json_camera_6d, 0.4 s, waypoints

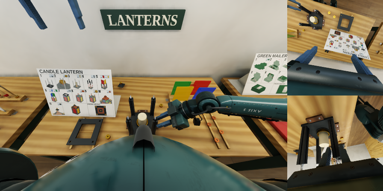R 73 122 443, -70 48 54, 0 75 -66, 28. L -250 -217 290, 0 66 75, -100 0 0, 110. Base. Head 0 49. Camera 566, 0 -66 -75
{"right": {"position": [0.073, 0.122, 0.443], "rotation": [0.719, 0.462, 0.519, -0.002, 0.749, -0.663], "gripper": 0.028}, "left": {"position": [-0.250, -0.217, 0.290], "rotation": [0.000, 0.750, -0.662, -1.000, 0.001, 0.001], "gripper": 0.110}, "base": [0.000, 0.000, 0.000], "head": [0.001, 0.848]}

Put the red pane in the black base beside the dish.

{"right": {"position": [0.143, 0.072, 0.435], "rotation": [0.779, 0.417, 0.468, -0.005, 0.751, -0.661], "gripper": 0.028}, "left": {"position": [-0.250, -0.217, 0.290], "rotation": [0.000, 0.750, -0.661, -1.000, 0.000, 0.001], "gripper": 0.110}, "base": [0.000, 0.000, 0.000], "head": [0.001, 0.847]}
